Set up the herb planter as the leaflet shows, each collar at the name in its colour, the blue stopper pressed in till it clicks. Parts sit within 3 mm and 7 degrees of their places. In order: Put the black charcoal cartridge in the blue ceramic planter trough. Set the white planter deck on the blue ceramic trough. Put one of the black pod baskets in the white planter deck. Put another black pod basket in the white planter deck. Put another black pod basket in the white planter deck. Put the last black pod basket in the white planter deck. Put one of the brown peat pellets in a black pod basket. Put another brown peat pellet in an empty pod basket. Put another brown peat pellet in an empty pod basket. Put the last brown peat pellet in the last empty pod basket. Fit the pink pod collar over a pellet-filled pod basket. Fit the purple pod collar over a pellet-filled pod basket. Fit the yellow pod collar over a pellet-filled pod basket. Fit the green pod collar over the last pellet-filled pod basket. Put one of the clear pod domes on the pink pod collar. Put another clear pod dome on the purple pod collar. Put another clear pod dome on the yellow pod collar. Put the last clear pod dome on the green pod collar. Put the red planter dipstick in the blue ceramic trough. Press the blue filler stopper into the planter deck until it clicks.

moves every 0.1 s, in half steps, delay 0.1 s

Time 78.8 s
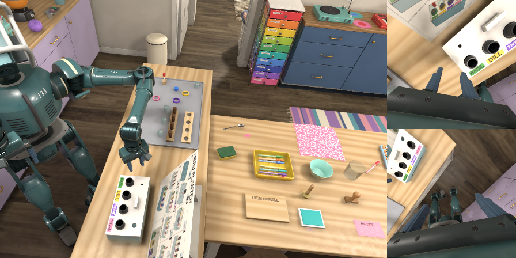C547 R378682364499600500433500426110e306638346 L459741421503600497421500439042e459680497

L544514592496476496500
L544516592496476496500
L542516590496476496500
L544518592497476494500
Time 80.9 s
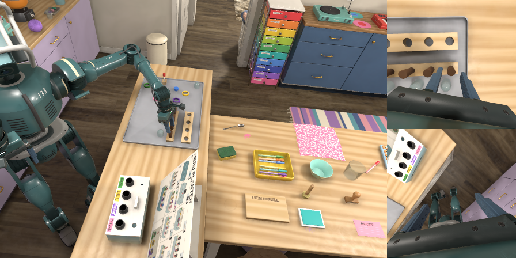C547 R378682364500600500433500426110e306638346 L490754485520598493467500406038e435686549

L500528497
L500522500
L499512501
L500504500
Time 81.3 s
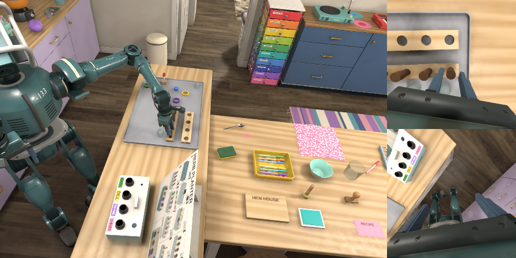C547 R378682364499600500433500426110e306638346 L489759485520598493467500405035e436686548

hold
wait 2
L500500500501500501484
hold
hold
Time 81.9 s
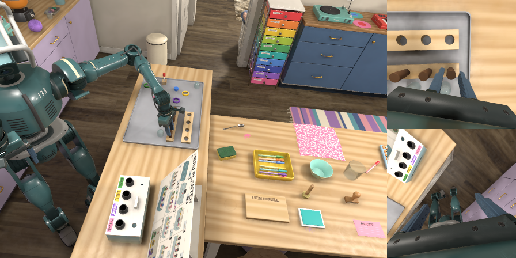C547 R378682364499600500433500426110e306638346 L490759485519598494467501405025e436687548

hold
L500488500
L500468500
L497456492500502500500
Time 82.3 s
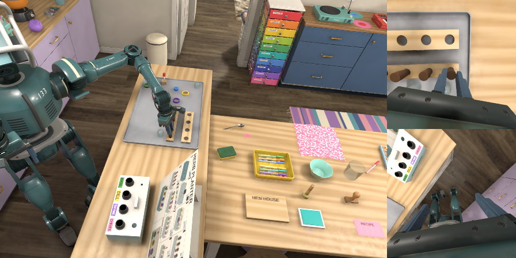C547 R378682364499600500433500426110e306638346 L490758485519598494467500405021e436686548

L492456473
L485462448500504500500
L476468423500508500500
Re501500499 L471472408499512501500e543488450
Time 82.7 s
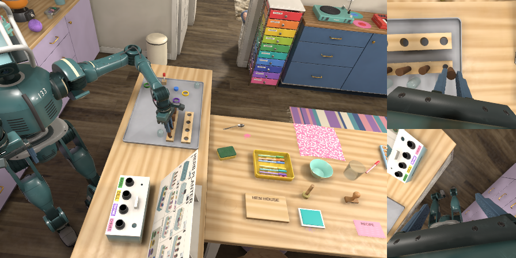C547 R378682364499600500433500426110e306638346 L488749479519598493466500406021e438686546

L469472401499512501500
L469472398500510500500
L466474398501510501500
L469472398500512500500
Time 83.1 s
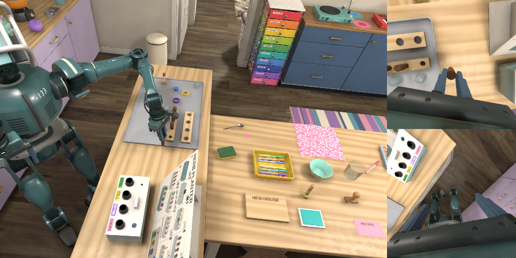C547 R378682364499600500433500426110e306638346 L480742455518598491457500410021e450683529

L469472398500512500500
L467472397499510501500e530478414
L467472397499510501500
L469472398499512499500
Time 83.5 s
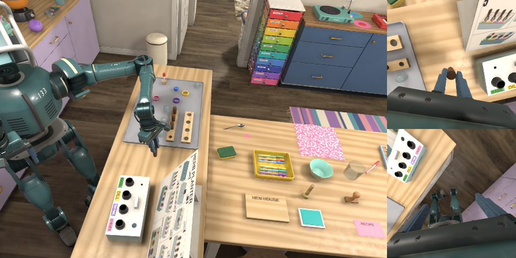C547 R378682364499600500433500426110e306638346 L474736435517598490451500413021e456680515

L469472398499512499500
L469474398500512500500
L467476397500512500500
L467484397499510501500
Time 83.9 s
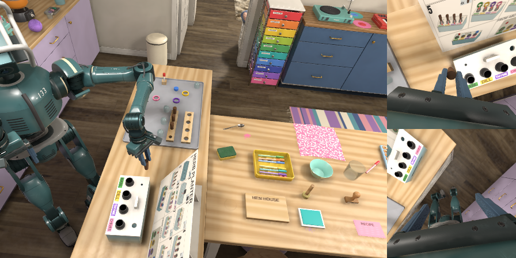C547 R378682364499600500433500426110e306638346 L467730412517598489443500418021e459676493

L467492397499510501500
L466498395499512499500e476490399
L467500394499512499500
L467500394499512499500
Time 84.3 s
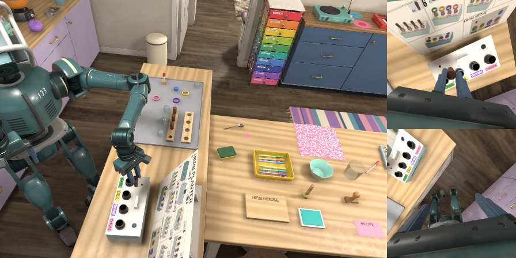C547 R378682364499600500433500426110e306638346 L459728386515598487435500424021e453674465

L467504397500512500500
L470508402499510501500
L474512413497508500500
L482516434499508499500
